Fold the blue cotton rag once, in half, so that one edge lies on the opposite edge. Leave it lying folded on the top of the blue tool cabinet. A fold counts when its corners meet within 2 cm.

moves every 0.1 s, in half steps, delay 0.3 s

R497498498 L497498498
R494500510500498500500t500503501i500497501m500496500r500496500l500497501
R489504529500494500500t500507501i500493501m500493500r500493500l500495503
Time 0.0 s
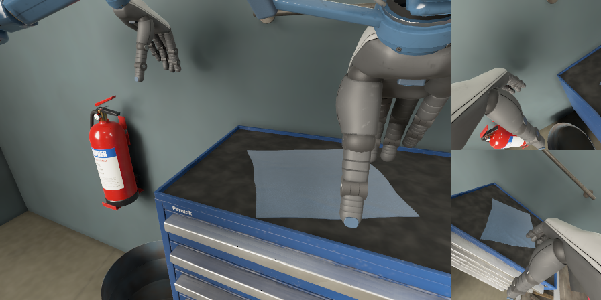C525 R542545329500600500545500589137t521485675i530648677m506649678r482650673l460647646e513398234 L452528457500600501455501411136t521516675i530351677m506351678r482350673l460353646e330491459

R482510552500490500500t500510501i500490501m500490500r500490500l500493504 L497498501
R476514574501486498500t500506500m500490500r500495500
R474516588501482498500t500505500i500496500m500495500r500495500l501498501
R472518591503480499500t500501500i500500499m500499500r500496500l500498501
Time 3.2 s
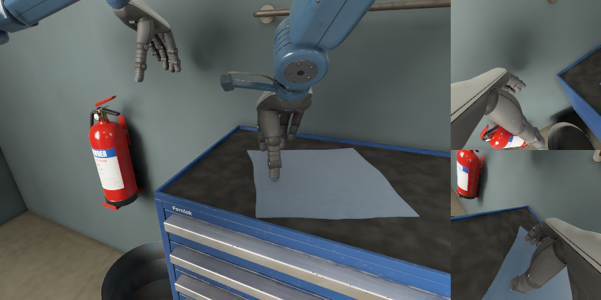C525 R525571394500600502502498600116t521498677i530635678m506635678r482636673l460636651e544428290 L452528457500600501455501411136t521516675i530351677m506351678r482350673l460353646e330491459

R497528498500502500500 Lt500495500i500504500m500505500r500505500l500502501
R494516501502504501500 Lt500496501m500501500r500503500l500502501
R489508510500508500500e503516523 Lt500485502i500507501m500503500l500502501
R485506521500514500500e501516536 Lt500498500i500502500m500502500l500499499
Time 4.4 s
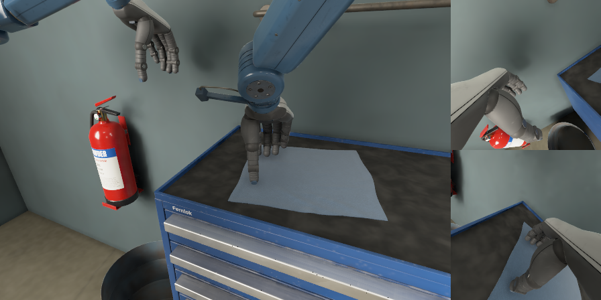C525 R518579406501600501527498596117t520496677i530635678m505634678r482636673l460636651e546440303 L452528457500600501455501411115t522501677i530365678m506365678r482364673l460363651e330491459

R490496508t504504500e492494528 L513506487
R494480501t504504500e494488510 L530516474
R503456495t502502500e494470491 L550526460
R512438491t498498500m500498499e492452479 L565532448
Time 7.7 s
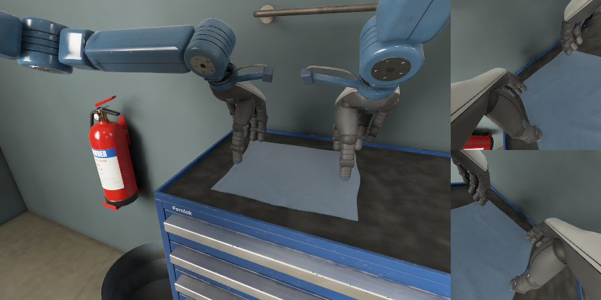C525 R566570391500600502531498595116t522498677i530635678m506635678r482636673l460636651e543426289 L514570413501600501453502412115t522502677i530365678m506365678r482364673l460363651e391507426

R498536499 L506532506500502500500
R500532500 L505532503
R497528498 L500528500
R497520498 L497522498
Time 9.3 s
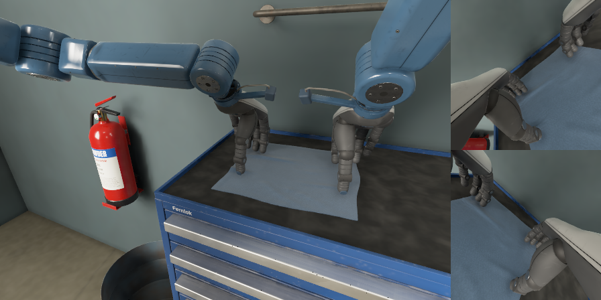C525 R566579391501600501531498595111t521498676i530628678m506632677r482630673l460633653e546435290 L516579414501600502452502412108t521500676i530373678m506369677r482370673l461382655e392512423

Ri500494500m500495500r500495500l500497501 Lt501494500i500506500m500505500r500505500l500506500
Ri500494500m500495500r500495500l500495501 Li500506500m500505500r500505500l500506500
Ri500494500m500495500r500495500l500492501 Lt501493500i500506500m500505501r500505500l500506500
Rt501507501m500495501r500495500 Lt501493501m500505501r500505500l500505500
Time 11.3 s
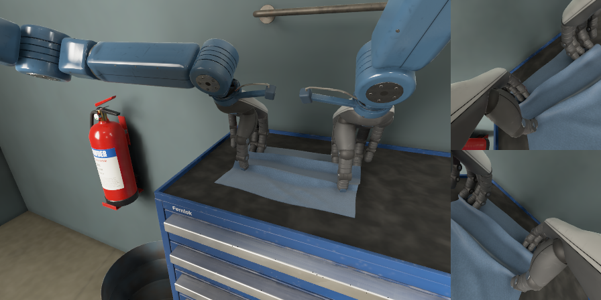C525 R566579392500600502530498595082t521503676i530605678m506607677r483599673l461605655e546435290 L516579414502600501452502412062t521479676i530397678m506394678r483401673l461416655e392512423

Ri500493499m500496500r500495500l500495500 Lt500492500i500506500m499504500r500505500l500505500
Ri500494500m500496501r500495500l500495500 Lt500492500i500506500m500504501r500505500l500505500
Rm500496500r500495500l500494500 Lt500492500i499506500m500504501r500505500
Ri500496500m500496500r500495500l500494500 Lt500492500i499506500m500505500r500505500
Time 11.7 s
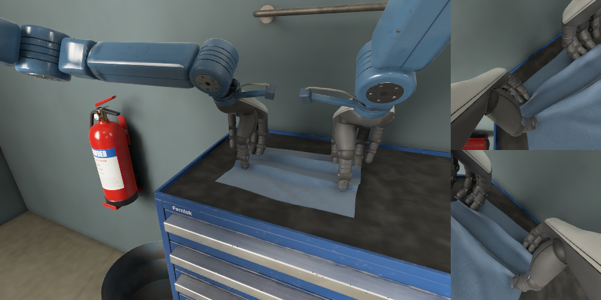C525 R566579391500600502531498595076t521504676i530601678m506602677r483592673l461598655e546435290 L516579414502600501452502412051t521474677i530403678m506399678r483408673l461423655e392512423

Ri500495500m500495500r500495500l501494500 Lt501491500i500506500m500505500r500505500
Ri500494500r500495500l501494500 Lt501491500i500507500m500505500r500505500
Ri500495500m500496500r500495500l500494500 Lt501490500i500507500m500505500r500505500
Ri500494500m500495500r500495500l500495500 Lt501490499i500507499m500505500r500505500
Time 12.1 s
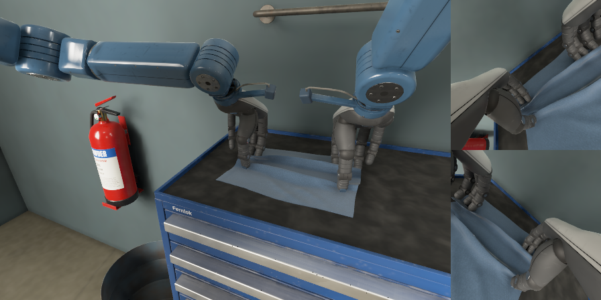C525 R566579392500600502530498595072t521504676i530598678m506597678r483586673l460591655e546435290 L516579413502600501452502412040t520469677i530410678m505405678r483414673l460427655e392512423

Ri500493499r500495500l500495500 Lt500489499i500507499m500505500r500505500
Ri499493499m500496500r500495500l500494500 Lt501489499i500507500m500505500r500505500
Ri499493499m500495500r500495500l500494500 Lm500505500r500505500
Rr500495500l500494500 Lt501490499i500506500m500505500r500505500
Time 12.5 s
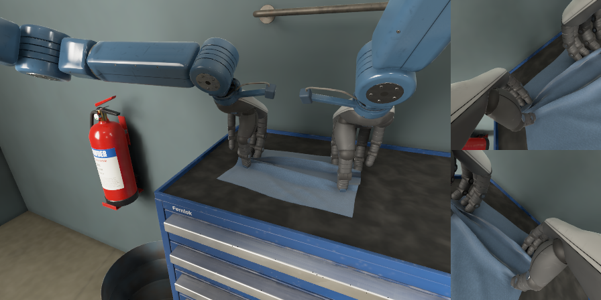C525 R566579392500600502530498595067t521504676i530593679m506591678r483580673l461584655e546436289 L516579413501600500452501412027t521463677i530418678m506411678r483420673l461427655e392511423

Ri500496500m500496500r500495500l500494500 Lt500491499i500506499m500505500r500505500
R498510492i500496500m500496500r500495500 Lt500491499i500507499m500505500r500505500
Rm500496500 Lt500491499m500505500
Ri500496500m500496500 Lt500491499m500505500
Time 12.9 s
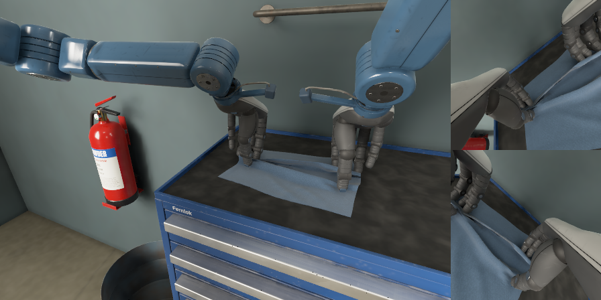C525 R566579392500600502530498595061t521504676i530587678m506586678r483574673l461577655e546435290 L516579413501600500452501412013t521456677i530425679m506418678r483426673l461427655e392511423

Ri500496500m500496500 Lt500490499m500505500
Ri500496500m500496500 Lt501490499m500506500
Ri500495500m500496500 Lt501489499m500506500
Ri500495500m500496500 Lt501488499
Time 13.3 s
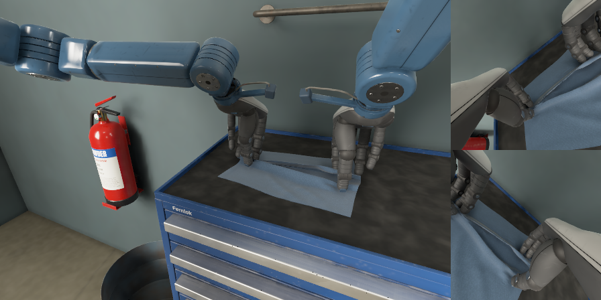C525 R566579391500600502531498595056t521505676i530583678m506581678r483570673l461573655e546435290 L516579413501600500452501412004t521453678i530430678m506424678r483430673l461427655e392512423

Ri500495500m500496500 Lt500487498
Ri500495500m500495500 Lt501484496i499504499m500503499
Ri500495500m500495500 L494514506t503469489i498513495m501507496
Ri500495500m500496500 Lt505456481i497521491m501511494
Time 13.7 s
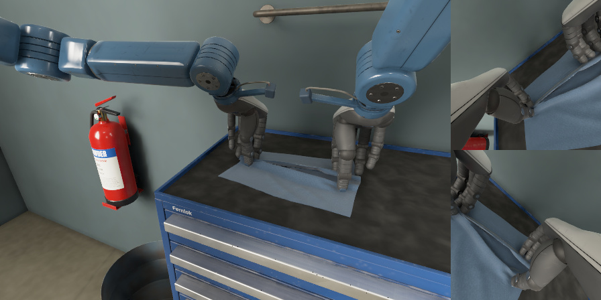C525 R566579391500600502531498595051t521505677i530578678m506576678r483570673l461573655e546435290 L516578413501600500452500412000t521451679i530429678m506429679r483430673l461427655e392511423

R497510493t500514500m500501500 Lt506452479i497523490m501512494
Rt501534498i499492497m500497498
Rt502549493i498485493m501492496 L496512502
Rt504555488i498479490m501488495
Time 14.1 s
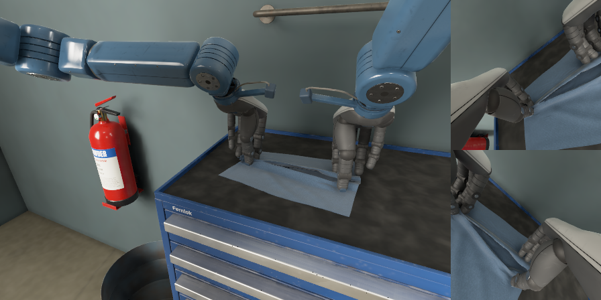C525 R566579391500600502531498595046t521505677i530572678m506570678r483570673l461573655e546435289 L516579413501600500452501412000t521447678i533429678m506430678r483430673l461427655e392511424

Rt504539489i499485493
hold
Rt503530491
Rt503530490i500485493
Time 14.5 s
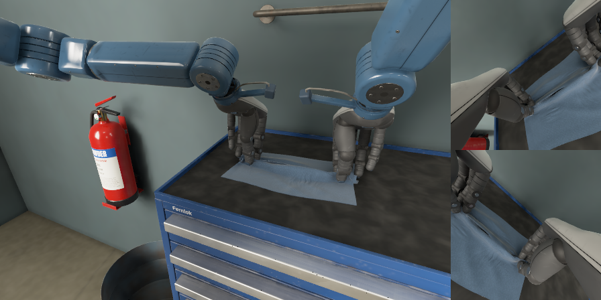C525 R566580391500600501531499595000t522542673i528563674m506563674r483569673l461573655e546435291 L516579413501600500452501412000t522447678i534429678m505431678r483430673l461427655e392512424

Rt504531490
hold
hold
R498504499i498485493m500496498r500501500 L496510502t505454479i494521490m502510494r499499500
Rt501515497i500502501m499512504r498514503l496513503 Lt502474491i496506498m501494500r498485503l497487503
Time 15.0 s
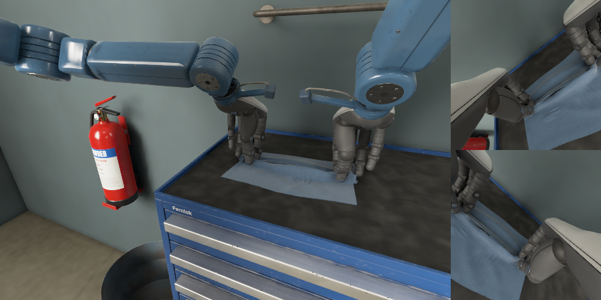C525 R566579391500600501531499595000t522545674i529564676m506563675r483569673l461573655e546435290 L516579413501600501452501412000t522447678i534429678m505431678r483430673l461427655e392511424

R498502499t500485504i501542507m499548508r498538505l495541503 Lt500520502i500468505m499459504r498462505l495459503
Rt500455504i499565504m499572503r498563501l498557497 Lt501548502i500442502m499434501r498438501l499440496
Rt500443502i500571500m501562501r500549499l502544494 Lt500562499i499430497m500441500r500444497l503452493
Rt500460498i497554492m502542495r503527497l502525493 Lt501560493i497442492m501457496r502466495l504475493
Rt500480497i498529492m502526494r502514496l504513494 Lt501541490i498462489m501481496r502487497l503489495
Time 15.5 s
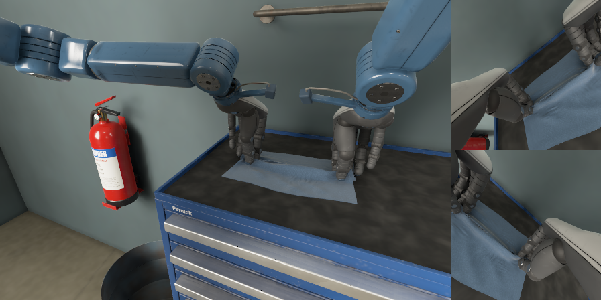C525 R566579391500600502531498595004t522548675i530571678m505576678r481585676l456589659e546435290 L516579413501600501452501412001t520445678i530424680m506421679r481414676l457411658e392512424

Rt500490498i500505498m501512497l503509496 Lt501518495i500479493m500495499
Rt500493499i501495503m500502500 Lt500495501i501500499m500501501
Ri501492503m499492502 L495502497t499484504i502509503m500504501r500502500l500501500
R496502495t501500500i500495502m499491503 Lt500488503i501511503m500503501r501500500l499500500
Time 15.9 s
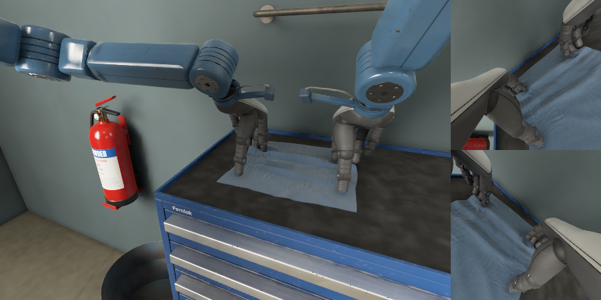C525 R566579391500600501531499595132t521493677i529647675m507645677r482635675l458635652e546435290 L516579414502600502452502412136t522517675i528355678m506357677r482359673l460362651e392512424

R498502496t500507502i500495501m499495502r500497500l500499501 Lt500492502l500499500
Rt500515503i500494501m500496501r500496500l500497502 Lm500503501r500499500
Rt500521504i500492502m500495501 Lt500496501i500501500
L496504500
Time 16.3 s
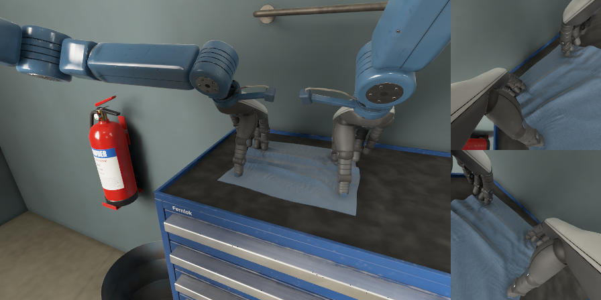C525 R566579391501600501531498595136t521486676i530642678m506645677r482642672l461641649e546435289 L516579414502600502452503412133t521511676i530357677m506357677r482359673l461360649e392512424

R498504499t501513502r500499500
Rt501506500i500499499m500499500 Lt500497501m500503501
Rt501502500i500501499r500499500 L497504498
Rt501500500r500498500l500499501 Lm499503501
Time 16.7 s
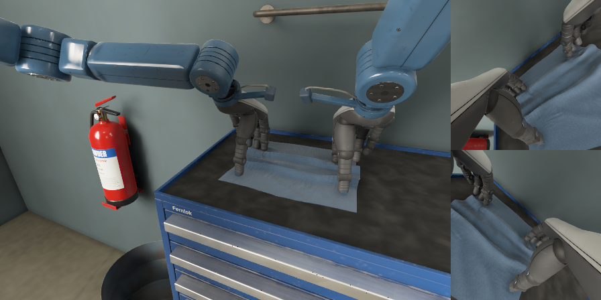C525 R566579391500600501531499595118t520498678i529634680m506641678r482638672l461638650e546434290 L516579414501600502452502412128t521508676i530359678m506358678r482358673l461360650e392512424

Rt501500500m500499500r500497500l500498501
Rt501498499i500501499 Lt501498500
Rt501498499i500502499 Lt501499500
R498506496t501498499 Lm500503500
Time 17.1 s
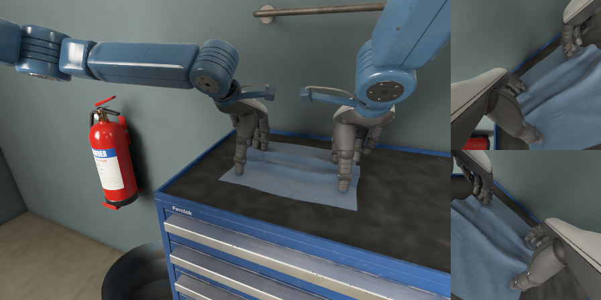C525 R566579391500600501531499595116t521500678i530634679m506640678r482637672l460638650e545434291 L516579414502600502452502412127t521507677i530359678m506358678r482358673l461360650e392512424

Ri501500500m500499500r500498500l500499500
Ri500499500 Lm500503500
Rr500498500
Rm500499500l499503499 Lt501500500
